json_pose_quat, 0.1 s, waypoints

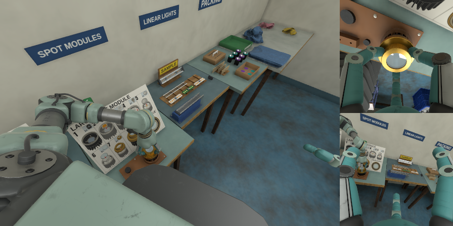R 386 -219 485, 43 90 -8, 87 -44 -22, 142, tips 0 -82 147, 71 41 147, -71 41 147. L 337 261 94, -1 -1 -100, 86 51 -1, 52, tips 0 34 146, 29 -17 146, -29 -17 146. Base. Head 25 50. Camera 95 33 757, 58 27 -77, 42 -91 0
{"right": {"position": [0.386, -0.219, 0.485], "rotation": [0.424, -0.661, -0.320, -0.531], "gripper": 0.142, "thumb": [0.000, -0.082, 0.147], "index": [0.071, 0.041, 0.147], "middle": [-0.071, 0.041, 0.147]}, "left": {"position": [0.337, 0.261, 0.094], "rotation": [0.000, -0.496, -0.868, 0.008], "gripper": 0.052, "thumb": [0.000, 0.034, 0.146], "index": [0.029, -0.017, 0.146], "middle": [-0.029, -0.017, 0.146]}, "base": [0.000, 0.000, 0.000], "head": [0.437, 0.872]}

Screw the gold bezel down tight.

{"right": {"position": [0.385, -0.219, 0.485], "rotation": [0.423, -0.660, -0.320, -0.531]}, "left": {"position": [0.337, 0.261, 0.096], "rotation": [0.001, -0.769, -0.640, 0.004], "gripper": 0.037, "thumb": [0.000, 0.012, 0.136], "index": [0.002, 0.001, 0.132], "middle": [-0.001, 0.000, 0.131]}}
